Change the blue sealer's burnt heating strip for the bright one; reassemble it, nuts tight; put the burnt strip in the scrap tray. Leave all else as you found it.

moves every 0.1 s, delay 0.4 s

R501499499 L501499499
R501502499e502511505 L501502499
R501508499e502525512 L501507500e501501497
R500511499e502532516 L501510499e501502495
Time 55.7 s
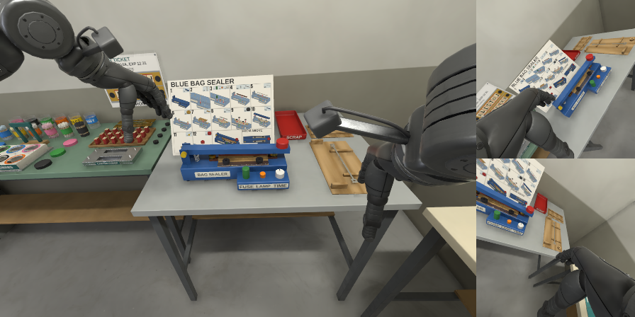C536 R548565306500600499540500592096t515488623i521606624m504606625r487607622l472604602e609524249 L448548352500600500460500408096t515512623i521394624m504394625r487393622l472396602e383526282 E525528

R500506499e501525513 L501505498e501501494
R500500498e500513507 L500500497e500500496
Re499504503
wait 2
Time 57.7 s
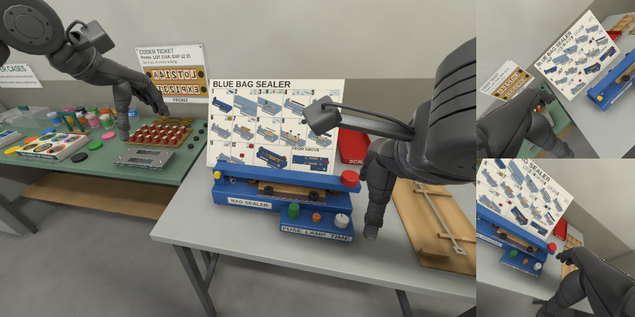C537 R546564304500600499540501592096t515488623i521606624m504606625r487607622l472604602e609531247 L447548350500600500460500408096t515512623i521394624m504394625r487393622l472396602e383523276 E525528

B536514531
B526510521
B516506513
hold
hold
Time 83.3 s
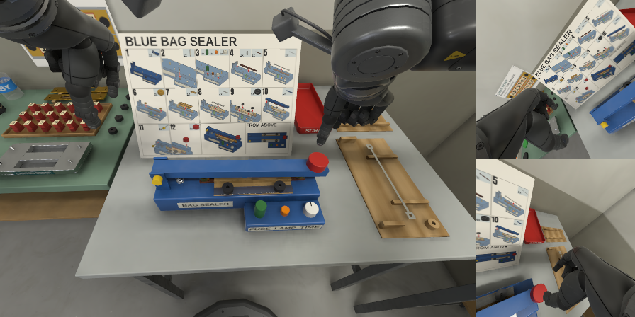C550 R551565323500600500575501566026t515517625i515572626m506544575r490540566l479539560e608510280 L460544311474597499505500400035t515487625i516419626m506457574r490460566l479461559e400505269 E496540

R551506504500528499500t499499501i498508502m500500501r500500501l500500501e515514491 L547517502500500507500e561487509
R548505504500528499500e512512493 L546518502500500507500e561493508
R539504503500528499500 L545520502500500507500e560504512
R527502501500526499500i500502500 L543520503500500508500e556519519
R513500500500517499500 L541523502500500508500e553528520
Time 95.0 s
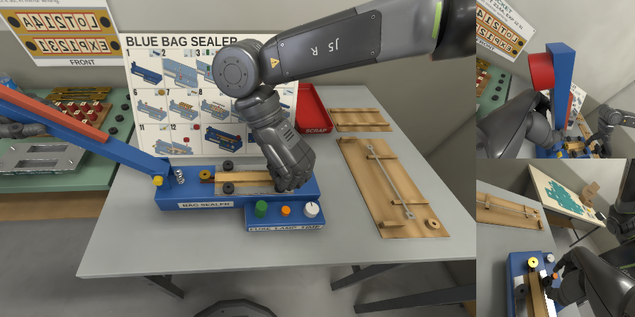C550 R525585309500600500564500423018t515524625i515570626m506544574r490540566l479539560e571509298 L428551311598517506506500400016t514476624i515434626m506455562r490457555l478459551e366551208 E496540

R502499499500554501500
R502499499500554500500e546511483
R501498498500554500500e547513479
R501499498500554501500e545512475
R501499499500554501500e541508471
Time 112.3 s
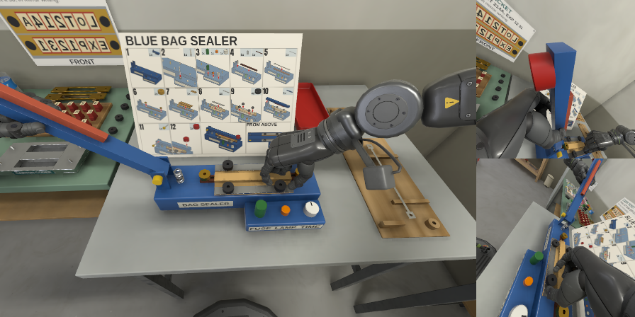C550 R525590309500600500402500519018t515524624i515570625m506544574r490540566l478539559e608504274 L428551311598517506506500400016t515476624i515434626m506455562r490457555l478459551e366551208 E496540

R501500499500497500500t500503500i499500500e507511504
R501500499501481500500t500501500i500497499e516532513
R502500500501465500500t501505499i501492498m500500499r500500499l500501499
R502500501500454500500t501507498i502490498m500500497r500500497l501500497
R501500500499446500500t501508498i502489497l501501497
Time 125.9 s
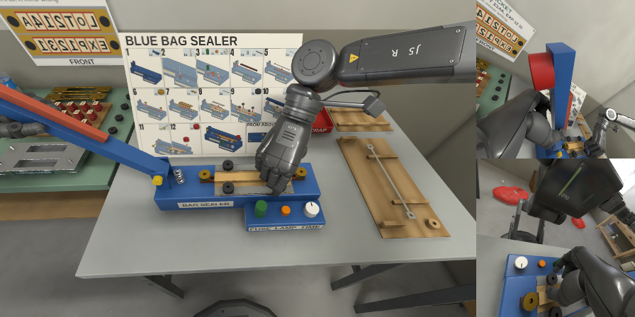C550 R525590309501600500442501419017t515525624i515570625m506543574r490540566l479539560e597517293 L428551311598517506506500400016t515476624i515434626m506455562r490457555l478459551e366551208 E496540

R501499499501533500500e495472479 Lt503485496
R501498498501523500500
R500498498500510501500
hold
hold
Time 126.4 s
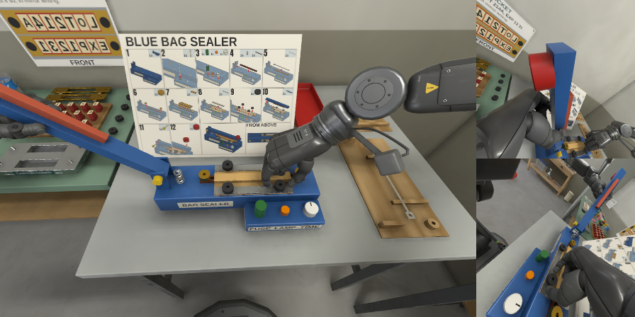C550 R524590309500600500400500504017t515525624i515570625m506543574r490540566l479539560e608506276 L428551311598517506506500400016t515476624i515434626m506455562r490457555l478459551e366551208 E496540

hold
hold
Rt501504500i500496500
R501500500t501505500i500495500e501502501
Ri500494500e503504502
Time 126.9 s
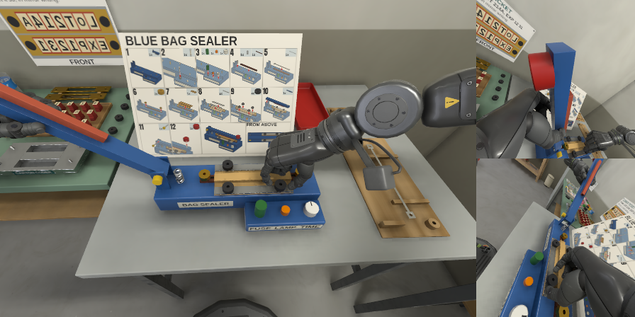C550 R524590309500600500402500519017t515525624i515570625m506543574r490540566l479539560e608503274 L428551311598517506506500400016t515476624i515434626m506455562r490457555l478459551e366551208 E496540

R501500499500497500500t500499500i500494500e507511504
R501500499500482500500i501494500e514531513
R502500500500465499500t500501500i500498500
R503500501500454499500t500507499i500496499m500500499r500500499l500500499
R502500500500445500500t501511498i501491497m500500497r500500497l500500497
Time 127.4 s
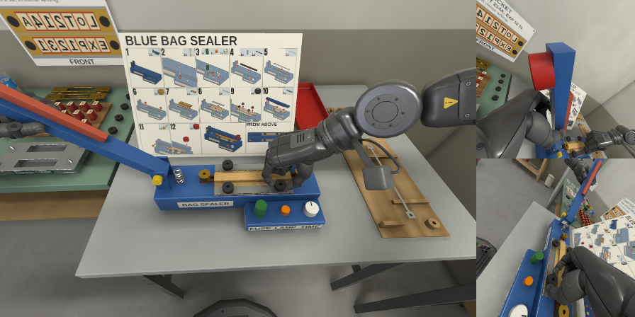C550 R524590309500600500402500518012t515527625i515565626m506543574r490540566l479539560e609505275 L428551311598517506506500400016t515476624i515434626m506455562r490457555l478459551e366551208 E496540

R501500498500440500500t501511497i502488496l501500497
R501499498500437500500i502487496m500500497r500500497
R502499498500437500500m500500497r500500497l501501497e455506533
R502499498499438500500m500500497
R502499499500437499500m500500497r500500497l500500498e451496522
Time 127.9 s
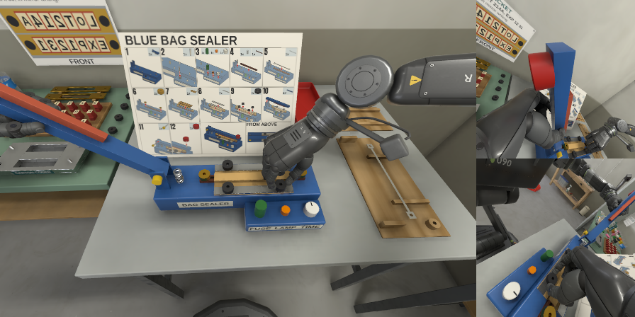C550 R524590309501600500415501448009t516530624i515564626m506543573r490540564l479539558e606522289 L428551311598517506506500400016t515476624i515434626m506455562r490457555l478459551e366551208 E496540

R502500499500437499500i502489496m500500497r500500497l500500498
R502499499500437499500e460495512
R502499499500439499500m500500497r500501497l500501498e464487505
R501499499501439500500e468477498
R501499499500438500500m500500497l500501499e471468491
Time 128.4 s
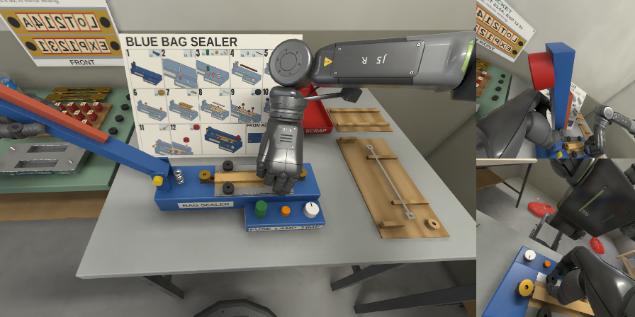C550 R524590309500600500511500401009t516530624i515563626m506544568r490540560l479539554e583524302 L428551311598517506506500400016t515476624i515434626m506455562r490457555l478459551e366551208 E496540

R501499499500438499500m500501498r499501499l500501499
R501499500500438499500
R501499500500437500500
R501499499500437500500m500501499r500502499l500501499
R501499499500438500500
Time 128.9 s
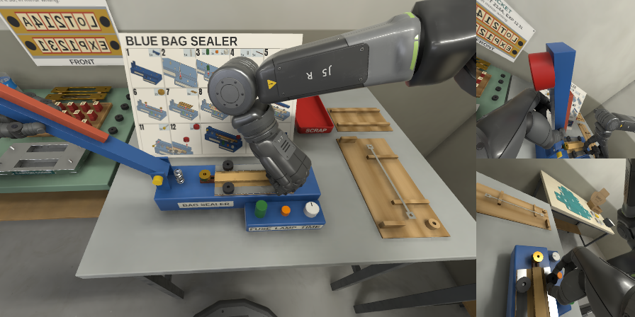C550 R525590309500600500590500456009t516530624i515563625m506544565r491541557l479541552e570515302 L428551311598517506506500400016t515476624i515434626m506455562r490457555l478459551e366551208 E496540

R501499499500439500500e537500489
R500499499500438500500
R500499499500438500500e557508479
R501499499500439500500
R501499498500443500500
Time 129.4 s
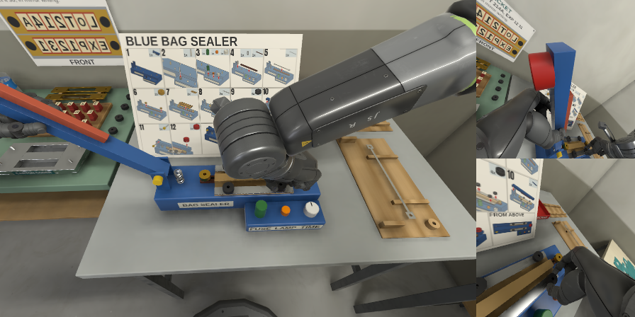C550 R525590309500600500578500562009t515530624i515563625m506545563r490543556l478542551e577513299 L428551311598517506506500400016t515476624i515434626m506455562r490457555l478459551e366551208 E496540

R501499498500447500500e554524469
R501499499500452501500
R501499499500457501500
R501499499500461501500e521513482
R501497499500473501500
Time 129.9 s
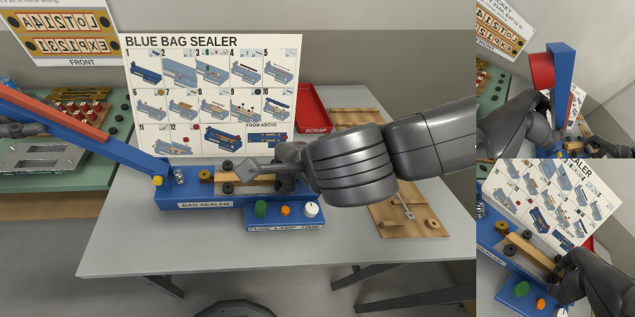C550 R525590309501600499482501598009t515530624i515564625m506545562r490543556l478542551e605519288 L428551311598517506506500400016t515476624i515434626m506455562r490457555l478459551e366551208 E496540

R501495499500488501500
Lt504485496i502515496
hold
hold
hold
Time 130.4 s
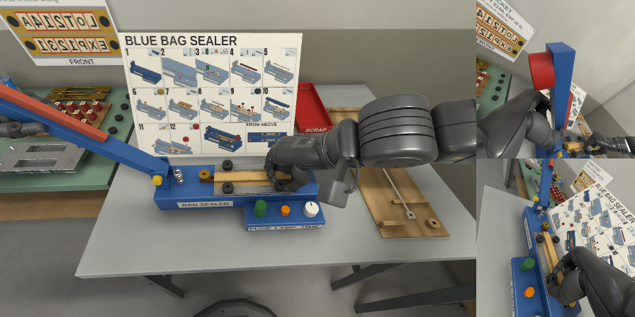C550 R524589309500600500420500560009t515530624i515563625m506545562r490543556l478542551e620526277 L428551311598517506506500400016t515476624i515434626m506455562r490457555l478459551e366551208 E496540

hold
R501492498500509500500
R500486496500519500500
R500487495500531500500
R500493494500540499500
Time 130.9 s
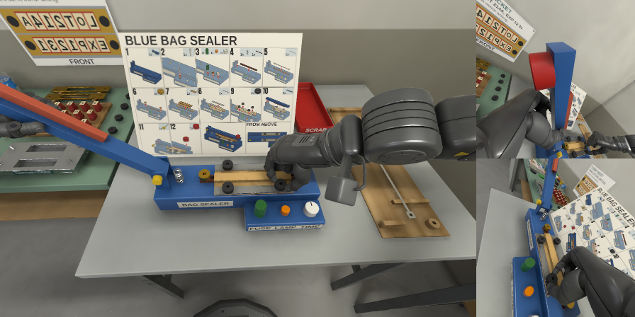C550 R525589309500600500420500560009t515530624i515563625m506545562r490543556l478542551e620526277 L428551311598517506506500400016t515476624i515434626m506455562r490457555l478459551e366551208 E496540

R500496494500548500500
R500497494500552500500
R500498494500555500500e439466527
R500498493500556500500e434469523
R500498492500556499500e435475518
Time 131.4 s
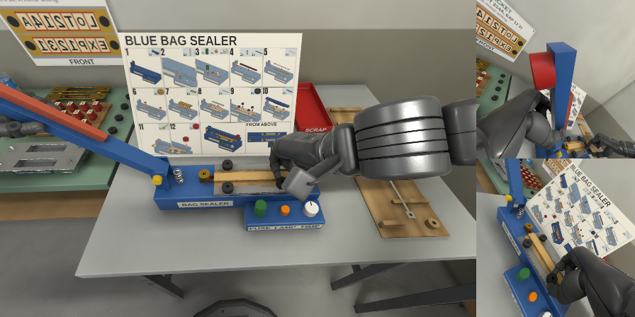C550 R524585307501600500457501591009t515530624i515563625m506545562r490543556l478542551e615520280 L428551311598517506506500400016t515476624i515434626m506455562r490457555l478459551e366551208 E496540

R501499491500556499500t502510497i501489497e443484514
R501499491499556499500e453491510
R501499491499556500500e463496508
R501499487500552500500e472497505
R500499482500546500500e480498503
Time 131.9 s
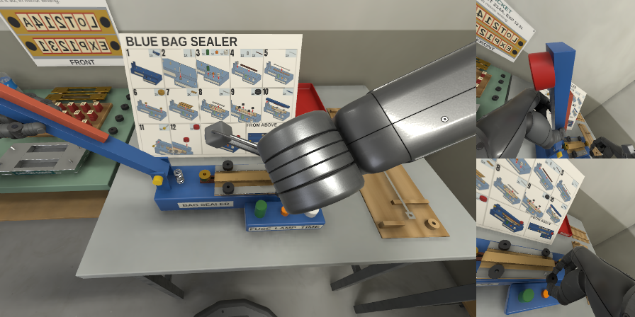C550 R524584303500600501560500580009t515530624i515563625m506545562r490543556l478542551e581504293 L428551311598517506506500400016t515476624i515434626m506455562r490457555l478459551e366551208 E496540

R499504470499533500500e484498501
R499512458499515500500e484502503
R499527460e481512511
R500541474
R500545488
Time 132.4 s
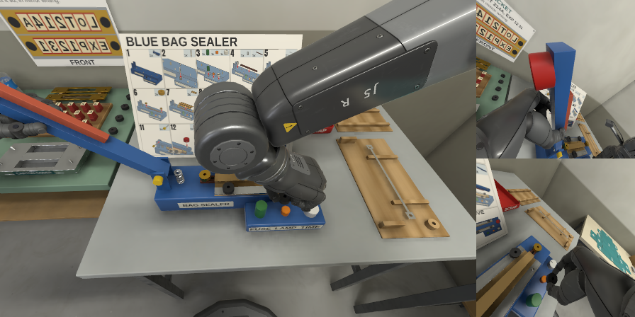C550 R524584297500600501599500513009t516530624i515563625m506545562r490543556l478542551e569503295 L428551312598517506506500400016t515476624i515434626m506455562r490457555l478459551e366551208 E496540

R501539496
R501526499
R501514499
R501506499
hold
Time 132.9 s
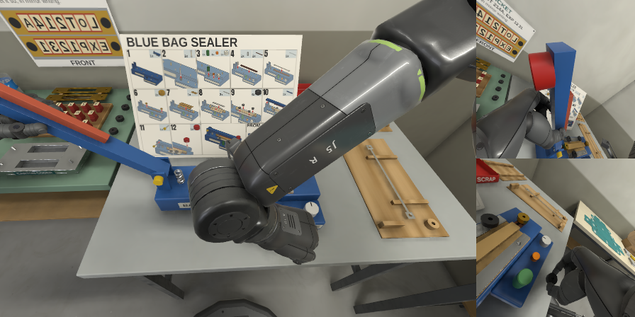C550 R524602283501600500600499506009t516530624i515563625m506545562r490543556l478542551e558510300 L428551312598517506506500400016t515476624i515434626m506455562r490457555l478459551e366551208 E496540

R501500499
hold
Rt500509498i501490498
Rt500505499i501495499
Rt500499500i500500499
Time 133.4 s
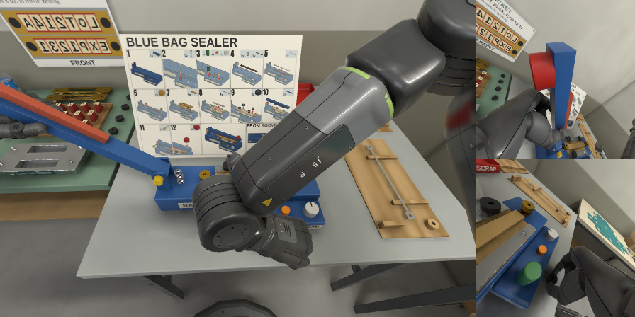C550 R524608283501600500600499506009t516530624i515563625m506545562r490543556l478542551e555516303 L428551312598517506506500400016t515476624i515434626m506455562r490457555l478459551e366551208 E496540

Ri500501500
Rt500498500i500502500
Rt500498500i500502500
Rt500497500i500503500
Ri500503500m500499502r500499502l500499501
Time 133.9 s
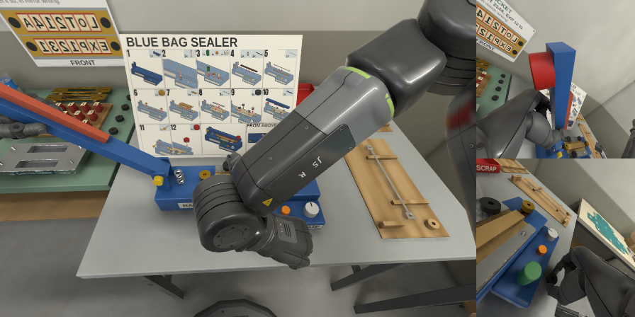C550 R524608283501600500600500506011t516529624i515564625m506545562r490543556l478542551e555515303 L428551312598517506506500400016t515476624i515434626m506455562r490457555l478459551e366551208 E496540

Rt500498500m500498507r500498504l500499503 Lt502485496
R501491499m500498507r500496505l501498506
R501477499t500498500i500501500m500499507r500498506l501499504
R501466500501508500500m500500505r500500504
R501460501501519500500m500501503r500501503l500500502e517477486
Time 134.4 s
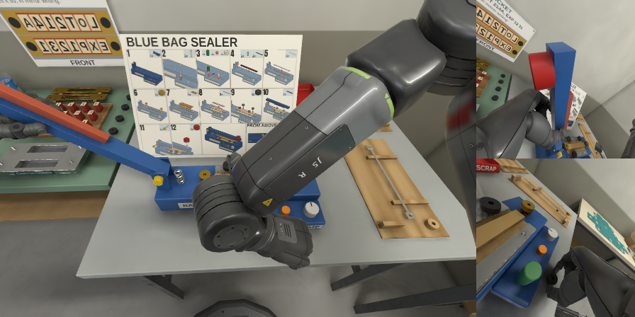C550 R524608283501600500600500506016t516526624i515569625m506544565r490542557l478541552e555516303 L428551312598517506506500400016t515475624i515434626m506455562r490457555l478459551e366551208 E496540

R501462505500533500500t500500501m500500502r500500502e522481487
R501467510500546501500m500500502r500500502e525489490
R501475517500554500500r500500502l500500502e527496494
R502482523500555500500e526499495
R502490527500554500500e525505498
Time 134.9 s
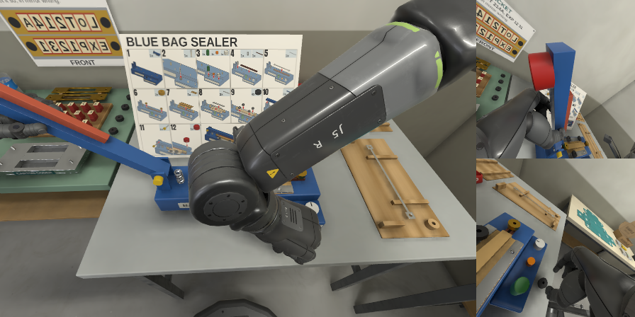C550 R524591284500600500598500481018t515524624i515570625m506543573r490541564l478540557e563506298 L428551311598517506506500400016t515475624i515434626m506455562r490457555l478459551e366551208 E496540

R502494529500554500500l501499501e525505497
R502498530500555500500e525505496
R502499530501554501500e530510496
R502499530501555501500e536516496
R502500529500554500500e538520495
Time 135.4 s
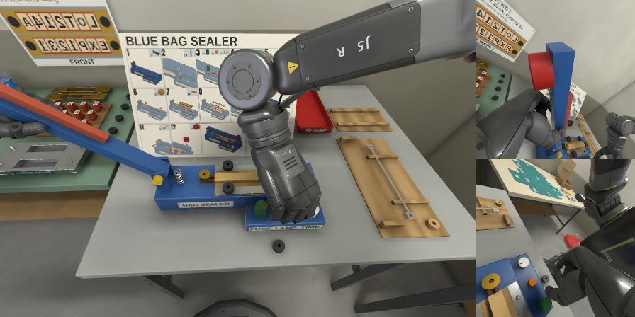C550 R524583295501600500547500412017t515524625i515570625m507543574r490541566l478540559e575506295 L428551311598517506506500400016t515475624i515434626m506455562r490457555l478459551e366551208 E496540

R502499529500554500500e535517492
R501499528501555500500e534512487
R501499525501554500500e534508482
R501500521501554501500e531505480
R501501516501554501500e525496477
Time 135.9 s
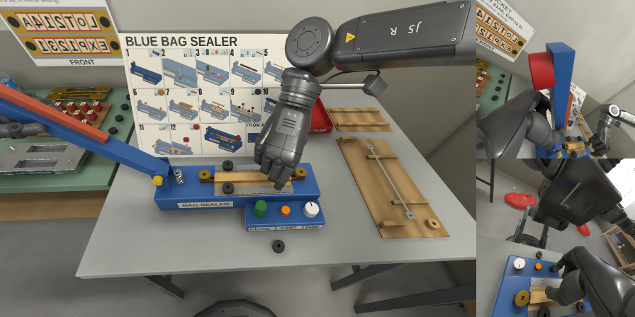C550 R524583312501600499443500418017t515524625i515570625m507543574r490540566l479539560e594514293 L428551311598517506506500400016t515475624i515434626m506455562r490457555l478459551e366551208 E496540

R501502511501554500500e512479475
R500504505501541500500e502476480
R500505500501519500500e499489492
R500506499
hold
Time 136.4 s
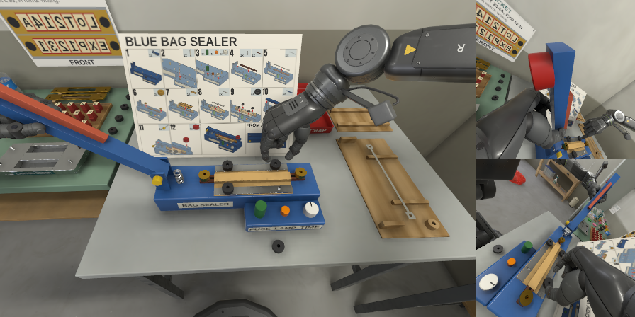C550 R524585323501600499400501502017t515524625i515570625m507543574r490540566l479539560e607513282 L428551311598517506506500400016t515475624i515434626m506455562r490457555l478459551e366551208 E496540

hold
hold
hold
hold
hold
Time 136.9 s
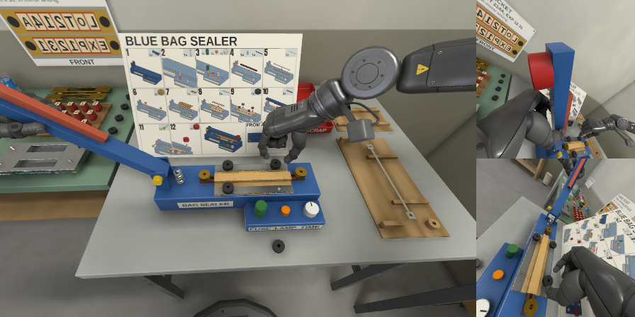C550 R524586324501600499402501519017t515524625i515570625m507543574r490540566l479539560e607510281 L428551311598517506506500400016t515475624i515434626m506455562r490457555l478459551e366551208 E496540

R501507499501500501500
R501514498
R501511498
R501503499
hold
hold
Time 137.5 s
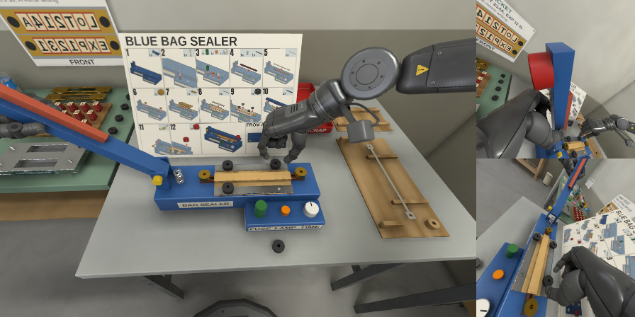C550 R523587324500600500402500519017t515524625i515570625m507543574r490540566l479539560e607511281 L428551311598517506506500400016t515475624i515434626m506455562r490457555l478459551e366551208 E496540

Rt500506500i500495500
hold
Rt500506500i500495500
R501499499500496500500t499502500i500495500
R501499499500476500500i500499500 Lt504485497
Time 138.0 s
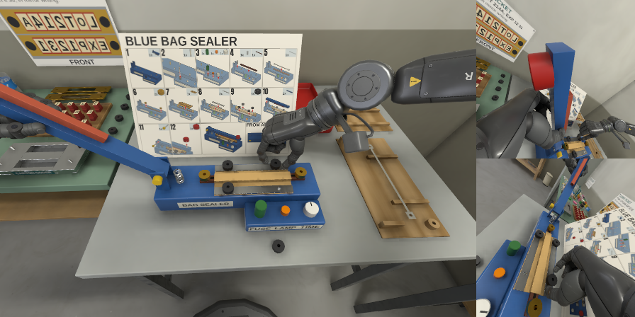C550 R523590324500600500402500519016t515525625i515569625m507543574r490540566l479539560e607512282 L428551311598517506506500400016t515475624i515434626m506455562r490457555l478459551e366551208 E496540

R501500500500455499500t500506498i501496499m500501499r500500499l500500499
R502501500500442500500t500511496i501492497m500500497r500500497l500500497
R501500500500439500500t500513496i502489497
R500500500500437500500i501489497m500500497r500500497l501500497e457514532
R500499500500437500500t498510497m500500497r500500497l501501498
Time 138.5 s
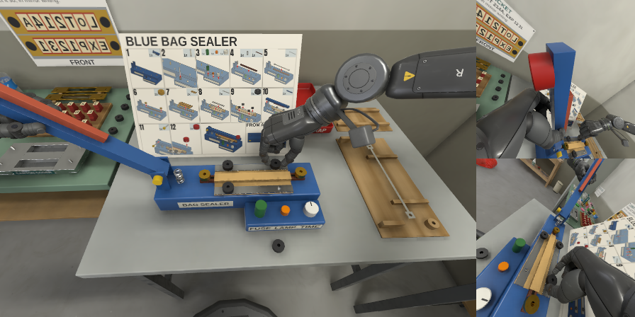C550 R524590324501600500401501486010t516529625i515565626m507543574r490540566l479539559e607520287 L428551311598517506506500400016t515476624i515434626m506455562r490457555l478459551e366551208 E496540

R500499499500438499500m500500497l501501498
R500500499500437499500m500500497r500500497l500500498
R499500499500436499500
R499500499500436499500m500500497r500500497l500500498e457489508
R499500498501436499500e460475500
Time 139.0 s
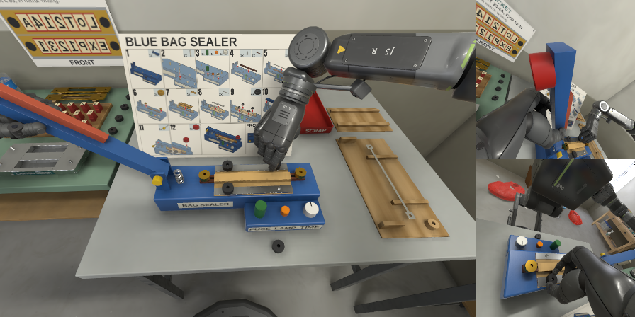C550 R524590324499600500457500410008t517531624i515564625m507544570r490540561l479540555e593528300 L428551311598517506506500400016t515476624i515434626m506455562r490457555l478459551e366551208 E496540

R499499498501437499500t497511497m500500497r500501498l500501498e466468494
R500499498501437499500e477470491
R500500498500436499500
R500500498500436499500t496511497m500501498r499501499l500501499e499483492
R501500498500436499500
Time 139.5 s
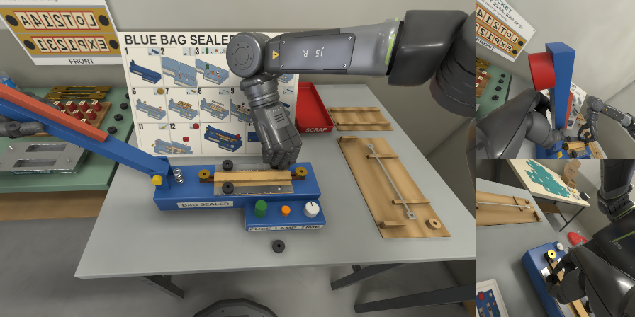C550 R524590324499600501571501430008t518531624i515564625m507544565r490540558l479540552e568521304 L428551311598517506506500400016t515476624i515434626m506455562r490457555l478459551e366551208 E496540

R501500497501436500500
R501500497501437500500i502489497r500502499
R501500497500437500500
R501500497500437499500
R502500497501437500500
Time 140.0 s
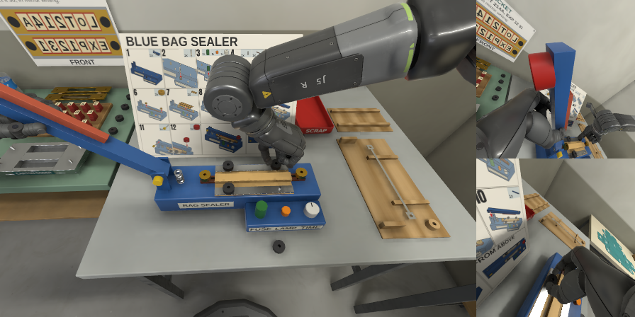C550 R524590324500600500594500534008t517531624i515564625m507545563r490542556l478542551e571513300 L428551311598517506506500400016t515476624i515434626m506455562r490457555l478459551e367551208 E496540

R502500497501437500500
R502500497501440500500e556518474
R502501498501443500500
R502500498501450500500
R502500499501456501500
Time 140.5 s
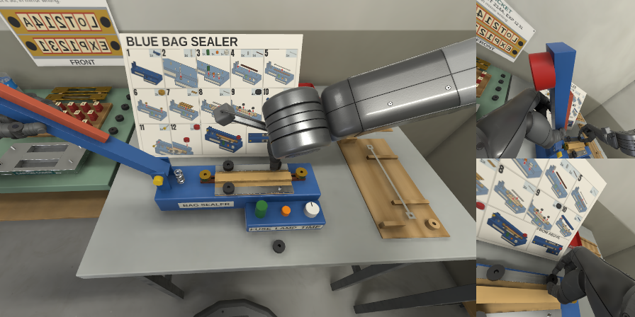C550 R524590324500600500522500598008t516531624i516564625m507545562r490543556l478542551e590514295 L428551311598517506506500400016t515476624i515434626m506455562r490457555l478459551e367551208 E496540

R502500499500461501500e518510487
R502500500500466501500
R502500500501479501500
Rt498505499i501493498m500500501
Rm500500502r500499502l500500501
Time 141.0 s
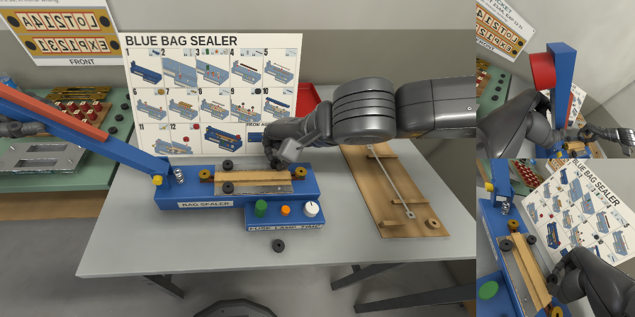C550 R523590324500600500432500573008t515531624i516564625m507545562r490543556l478542551e614524283 L428551311598517506506500400016t515476624i515434626m506455562r490457555l478459551e366551208 E496540

Rm500500503l501499502 Lt502485496
Rt499504499i500495499m500500502l500499501
R502499500500500500500t500502500i500499500m500500499r500501499l500500499
R502499500500503500500t500499500i500501500
R501499500500516500500i500501500m500500498e499506504
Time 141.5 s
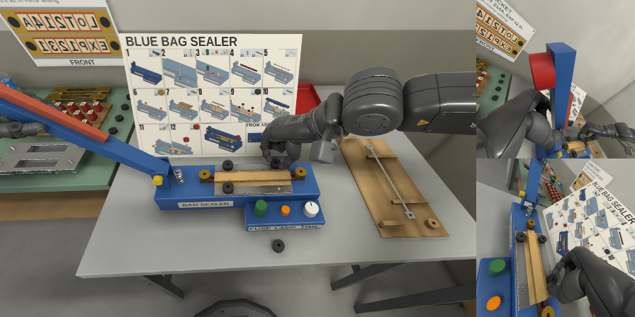C550 R523590324500600500420500560009t515530624i516564625m507544564r490543557l478542551e616526282 L428551311598517506506500400016t515476624i515434626m506455562r490457555l478459551e366551208 E496540

R501500499500530500500t499498500i500502500r500500499e496513510
R501500499500537500500t499497500i500502500
R501499499500542500500t500496500i500503500
R500499499500547501500
R499499499500554501500t500497500m500499505r500499502l500500501
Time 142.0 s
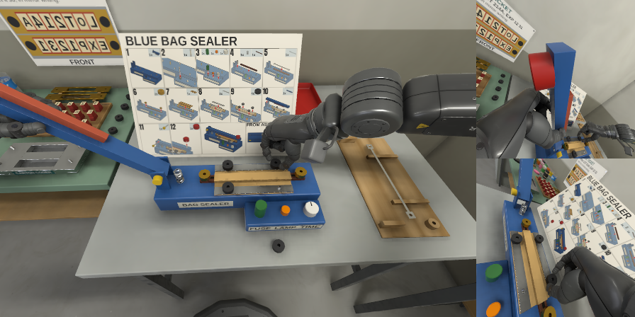C550 R524590324500600500434500575011t515529624i516566626m507544563r490543556l478541551e615528284 L428551311598517506506500400016t515475624i515434626m506455562r490457555l478459551e366551208 E496540

R500499500500558500500m500499506r500498506l501498505
R501499500499561500500m499500506r500499504l501499504e440485527
R501500499499563500500m499500506r500499503l501498504
R501499498499563499500m500500505r500498504l500499504e448502521
R501500498499563499500i499500500m500499503
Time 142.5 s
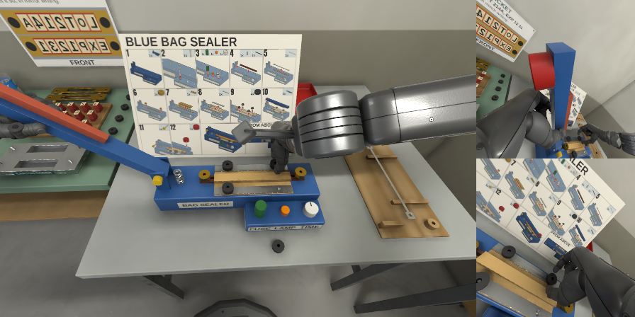C550 R524590324499600500516500599017t515524624i516569626m507543567r490542558l478541552e598523296 L428551311598517506506500400016t515475624i515434626m506455562r490457555l478459551e366551208 E496540

R501500498499563500500m500500502l500501503
R501500499500562500500r500500502l501500502
R501499499500562500500
R501499499500563500500r500501501e490510505
R502499499500562501500
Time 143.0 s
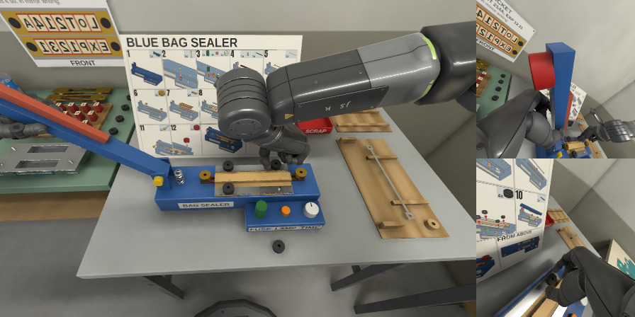C550 R524591324500600500592500538017t515524624i515570626m506543573r490539564l478539558e577523304 L428551312598517506506500400016t515475624i515434626m506455562r490457555l478459551e366551208 E496540

R502499499500562501500
R502499499500562501500e517507499
R502499499500562500500
R501499499500562500500
R501500499500561501500e540500487
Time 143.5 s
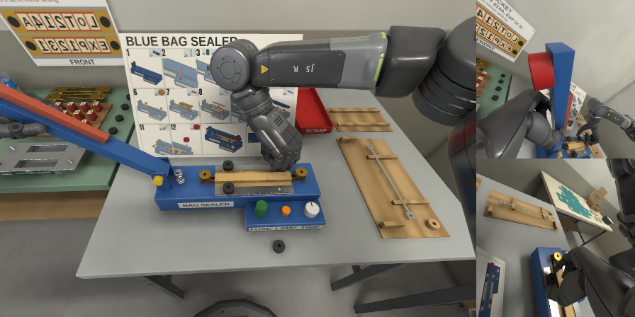C550 R524590324500600501575500433017t515524624i515570626m506543574r490540566l479539560e571529307 L428551311598517506506500400016t515475624i515434626m506455562r490457555l478459551e367551208 E496540

R501500499500562501500
R501499499500562501500
R501499499500562501500e547491472
R502499499501562501500
R501499498501560501500
